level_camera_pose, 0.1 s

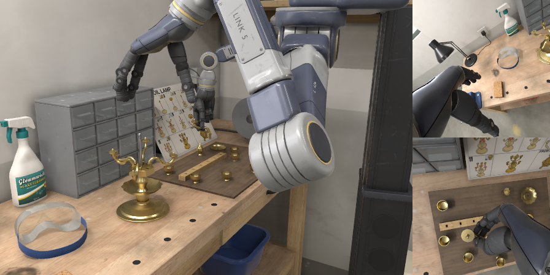R -16 362 1409, 8 75 -65, -26 65 72, 5, tips 16 36 125, 24 56 125, 7 56 125, -10 43 56, -22 41 51. L -81 122 695, 0 100 0, 96 0 -28, 96, tips 15 12 123, 21 -106 124, 4 -106 125, -13 -107 122, -28 -104 102. Base. Camera 536, 0 28 96, 100 0 0
R496591602508575435474565572005t500500500i500500500m500500500r500500500l500500500 L480530424500600500596500472096t500500500i500500500m500500500r500500500l500500500 B500500500

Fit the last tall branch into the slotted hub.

R493586593522575438458565563000t501512497i499495498m499494497r499500500l501499501 L480531424500600500596500472096
